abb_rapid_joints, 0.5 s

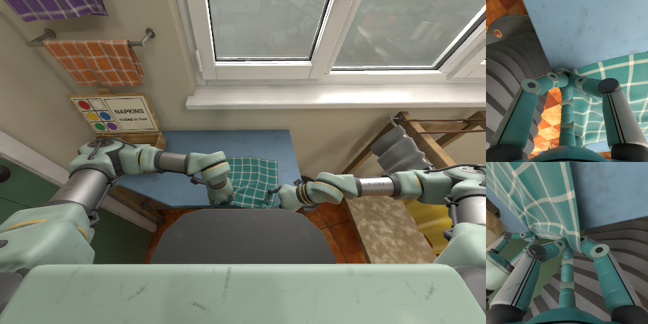R joints 63 55 -106 129 -138 35 52, 324 -87 26, 9 66 -74, -91 -25 -33, 0, tips 0 -3 147, 8 7 149, -6 5 149. L joints 66 27 -96 122 -151 106 78, 346 79 14, 0 0 -100, 97 26 0, 1, tips 0 11 144, 7 -2 144, -7 -3 144. Torso joints 375. Base. Head 0 54. Camera 98 -1 619, 58 0 -82, 0 -100 0
T_ROB_R: MoveAbsJ [62.7,54.7,-106.0,129.3,-138.2,35.4,52.3], vmax, fine, tool0;
T_ROB_R: g_MoveTo 0.0;
T_ROB_R: Set_thumb [0.0,-3.4,147.2];
T_ROB_R: Set_index [7.5,7.2,149.2];
T_ROB_R: Set_middle [-5.8,4.6,148.7];
T_ROB_L: MoveAbsJ [65.5,27.4,-95.6,122.2,-151.4,106.2,78.0], vmax, fine, tool0;
T_ROB_L: g_MoveTo 1.0;
T_ROB_L: Set_thumb [0.0,10.6,144.0];
T_ROB_L: Set_index [7.1,-2.2,143.7];
T_ROB_L: Set_middle [-6.6,-3.4,143.8];
Set_torso [374.9];
Set_base [0.0,0.0,0.0];
Set_head [-0.1,54.4];

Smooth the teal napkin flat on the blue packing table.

T_ROB_R: MoveAbsJ [73.6,51.2,-108.5,130.2,-131.1,43.2,50.0], vmax, fine, tool0;
T_ROB_R: g_MoveTo 21.2;
T_ROB_R: Set_thumb [0.0,15.1,136.4];
T_ROB_R: Set_index [-16.5,-9.4,130.7];
T_ROB_R: Set_middle [18.9,-10.9,130.4];
T_ROB_L: MoveAbsJ [69.0,27.5,-93.5,122.4,-147.8,108.0,76.3], vmax, fine, tool0;
T_ROB_L: g_MoveTo 0.0;
T_ROB_L: Set_thumb [0.0,-0.2,138.1];
T_ROB_L: Set_index [-8.8,4.5,133.6];
T_ROB_L: Set_middle [7.6,4.6,133.7];
Set_torso [375.8];
Set_base [0.0,0.1,0.0];
